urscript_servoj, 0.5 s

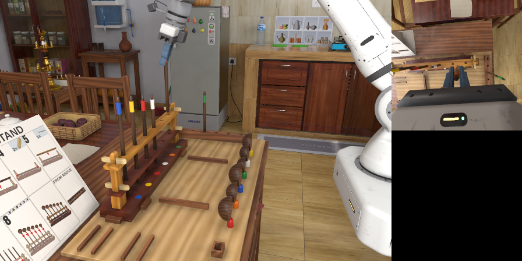R joints 25 33 73 8 56 -23, 694 -266 363, 33 -3 -94, -9 -100 0, 11. Torso joints 553. Base. Camera 393 785 542, 17 -92 -36, -98 -18 -1
servoj([0.4336, 0.5766, 1.2709, 0.1345, 0.9744, -0.4000])
rq_move(229)
set_torso([0.553])
set_base([0.000, 0.000, 0.0000])

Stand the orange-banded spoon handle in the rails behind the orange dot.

servoj([0.4185, 0.5848, 1.2585, 0.1322, 0.9738, -0.3849])
rq_move(255)
